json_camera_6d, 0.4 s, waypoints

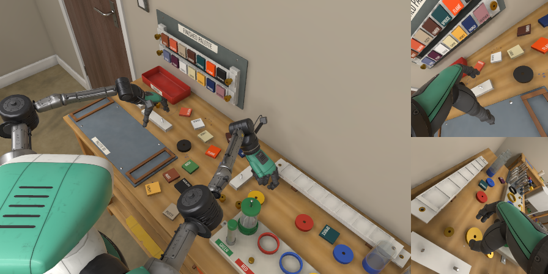R 201 147 1167, 0 68 73, 74 50 -46, 52, tips 15 13 124, 23 80 126, 6 80 125, -10 40 66, -22 39 60. L -197 -82 1327, 0 68 73, -64 56 -52, 96, tips 15 12 123, 23 -106 124, 6 -106 125, -10 -40 66, -21 -39 60. Base. Camera 1042, -1 -68 -73
{"right": {"position": [0.201, 0.147, 1.167], "rotation": [0.675, -0.540, 0.503, 0.738, 0.496, -0.457], "gripper": 0.052, "thumb": [0.015, 0.013, 0.124], "index": [0.023, 0.080, 0.126], "middle": [0.006, 0.080, 0.125], "ring": [-0.010, 0.040, 0.066], "little": [-0.022, 0.039, 0.060]}, "left": {"position": [-0.197, -0.082, 1.327], "rotation": [0.766, 0.467, -0.442, -0.643, 0.560, -0.522], "gripper": 0.096, "thumb": [0.015, 0.012, 0.123], "index": [0.023, -0.106, 0.124], "middle": [0.006, -0.106, 0.125], "ring": [-0.010, -0.040, 0.066], "little": [-0.021, -0.039, 0.060]}, "base": [0.000, 0.000, 0.000]}

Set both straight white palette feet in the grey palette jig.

{"right": {"position": [0.202, 0.148, 1.167], "rotation": [0.675, -0.539, 0.504, 0.738, 0.497, -0.457], "gripper": 0.052, "thumb": [0.015, 0.013, 0.124], "index": [0.023, 0.080, 0.126], "middle": [0.006, 0.080, 0.125], "ring": [-0.010, 0.040, 0.066], "little": [-0.021, 0.039, 0.060]}, "left": {"position": [-0.196, -0.081, 1.326], "rotation": [0.766, 0.468, -0.441, -0.643, 0.560, -0.522], "gripper": 0.096, "thumb": [0.015, 0.012, 0.123], "index": [0.023, -0.106, 0.124], "middle": [0.005, -0.106, 0.125], "ring": [-0.010, -0.040, 0.066], "little": [-0.020, -0.038, 0.060]}, "base": [0.026, 0.095, -0.060]}
